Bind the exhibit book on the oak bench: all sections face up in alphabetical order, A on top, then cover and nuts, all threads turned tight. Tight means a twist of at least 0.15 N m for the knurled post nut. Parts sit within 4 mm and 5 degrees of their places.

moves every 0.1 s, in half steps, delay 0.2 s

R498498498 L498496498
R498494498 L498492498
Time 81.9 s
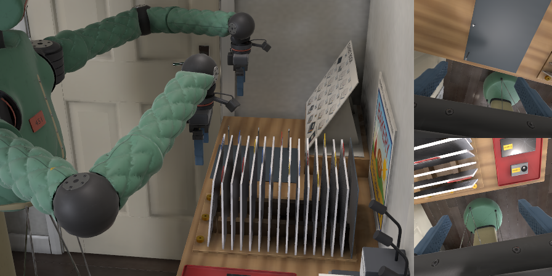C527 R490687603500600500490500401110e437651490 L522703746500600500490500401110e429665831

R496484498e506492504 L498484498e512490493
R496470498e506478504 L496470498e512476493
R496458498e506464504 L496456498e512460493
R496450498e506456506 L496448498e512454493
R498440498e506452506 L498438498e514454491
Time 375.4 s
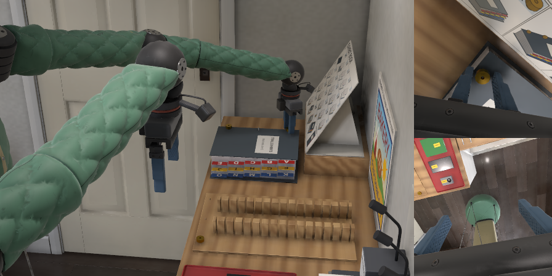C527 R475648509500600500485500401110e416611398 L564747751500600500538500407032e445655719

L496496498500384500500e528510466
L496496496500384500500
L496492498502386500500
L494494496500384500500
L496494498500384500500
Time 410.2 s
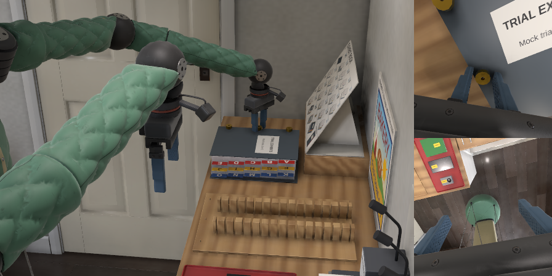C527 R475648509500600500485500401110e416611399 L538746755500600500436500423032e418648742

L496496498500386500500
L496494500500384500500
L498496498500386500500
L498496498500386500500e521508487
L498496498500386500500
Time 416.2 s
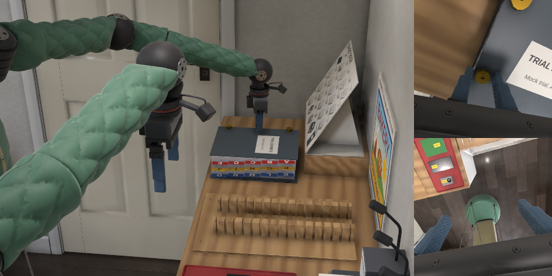C527 R475648509500600500485500401110e416611398 L538746755500600500512500401032e418649742

L496494498500384500500
L498494498500386500500e521506485
L498496498500386500500
L498496498500384500500
L496496498500382500500
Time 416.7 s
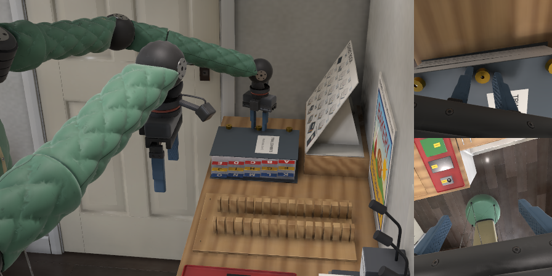C527 R475648509500600500485500401110e416611398 L538746755500600500591500458032e418648742

L498494498500384500500e517508487
L496496498500388500500
L498494498502398500500
L498494498502412500500
L498494498500446500500
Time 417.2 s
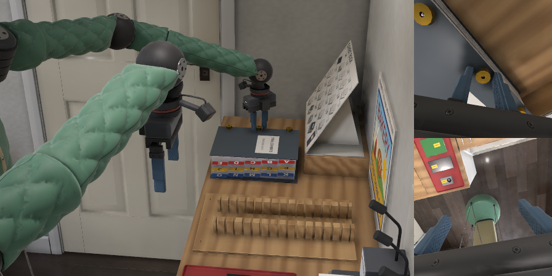C527 R475648509500600500485500401110e416611398 L538746755500600499583501555032e418648742

hold
hold
L498496498
L498496498500506498468
L498496498500532498500
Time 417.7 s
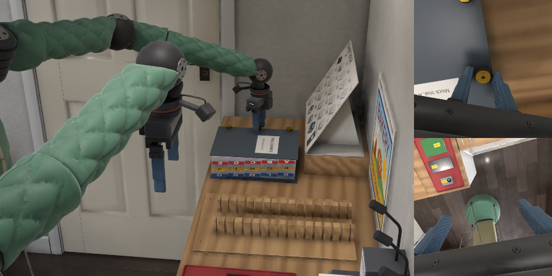C527 R475648509500600500485500401110e416611398 L538746755500600500554501584032e418649742

L496496498502566500500e519506487
L496496498502594500500
L498496498500608500500
L498496498500616500500
L498496498500616500500e519508487
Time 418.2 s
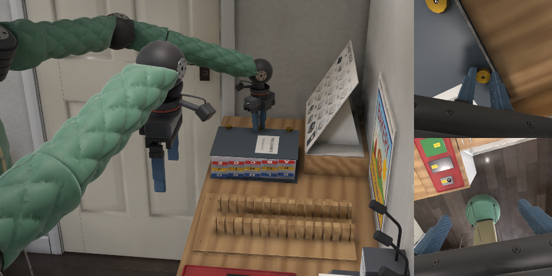C527 R475648509500600500485500401110e416611398 L538746755500600500582500557021e418648742

L498496498500616500500
L498496500500614500500
L498496500500616500500
L498496498500616500500e521506487
L498496496500614500500
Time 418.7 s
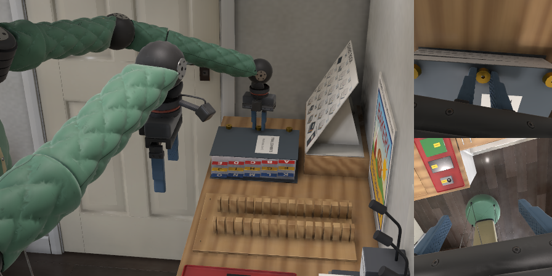C527 R475648509500600500485500401110e416611399 L538746755500600500591500460021e418648742

L498496496500618500500
L498496498500612500500
L498494498500458500500e519508487
hold
hold
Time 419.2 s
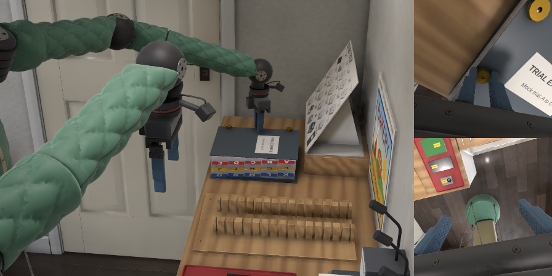C527 R475648509500600500485500401110e416611399 L538746755500600500515500401021e418648742

hold
hold
L498494496500510498500
L498494496500522498500
L498494496500540498500
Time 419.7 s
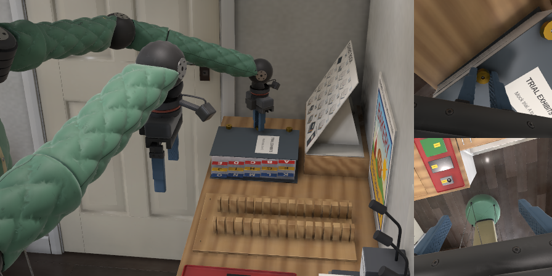C527 R475648509500600500485500401110e416611398 L538746755499600500550500413020e418648742

L498494496500550500500
L498494498500484500500
hold
hold
hold
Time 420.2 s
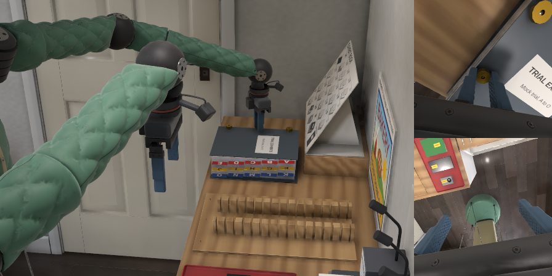C527 R475648509500600500485500401110e416611398 L538746755500600500535500406020e418648742

hold
L498496496500518500500
L498496496500538500500
L498496496500554500500
L498496496500562500500e521506487
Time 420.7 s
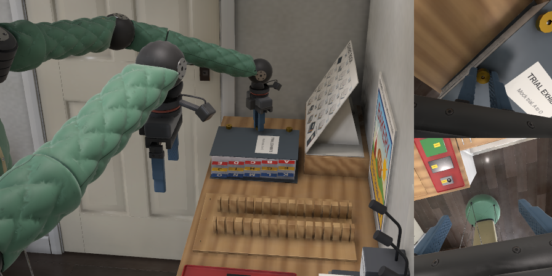C527 R475648509500600500485500401110e416611398 L538746755500600500537500407020e418648742

L498496496500568500500
L498494496500568500500
L498494496500564500500
L498494496500556498514
L498496496500540498500
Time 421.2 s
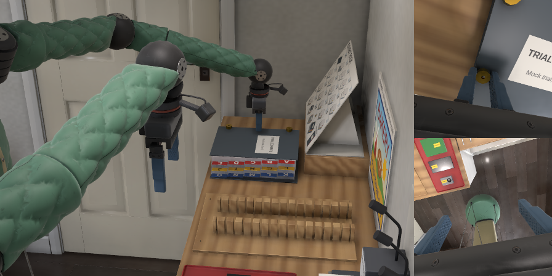C527 R475648509500600500485500401110e416612399 L538746755500600500486500401022e418648742

L498494496500522500500
L498486498500510500500
L502476500
L520470497500500500500
L546468493
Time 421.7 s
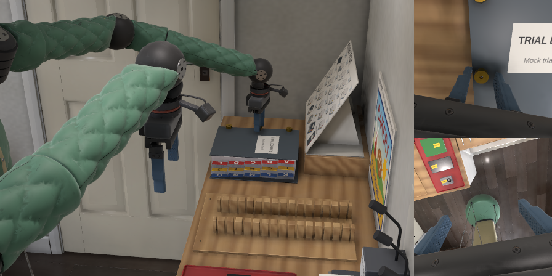C527 R475648509500600500485500401110e415611398 L538745754500600500462500408036e417648742

L583476485500498500500e602524430
L603490482500496500500e629528403
L601502480e630536389
L575512488502498500500e612536392
L542520492502498500500
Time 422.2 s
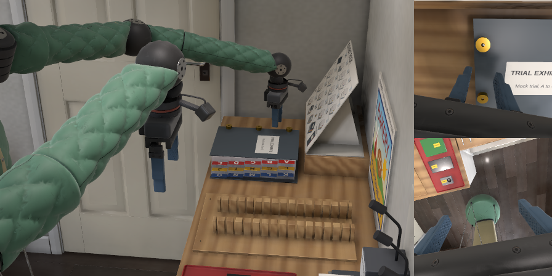C527 R475648509500600500485500401110e416612398 L556741752500600499464499407036e432650732

L514518497
L496512502
L494506498
L496500496
hold
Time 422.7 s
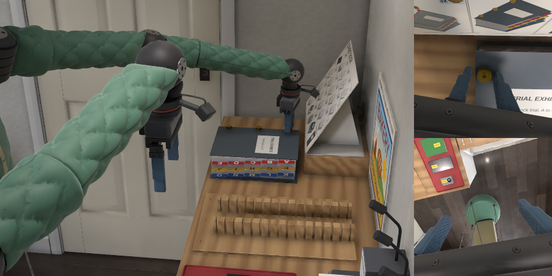C527 R475648509500600500485500401110e416611399 L564746751500600500465500406036e445655720

hold
hold
hold
hold
L494494498
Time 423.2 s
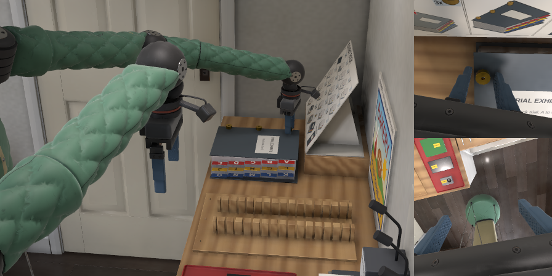C527 R475648509500600500485500401110e416611398 L565746751500600500465500406036e445656719

L494494498
L494494498
hold
hold
L496494498500500500464
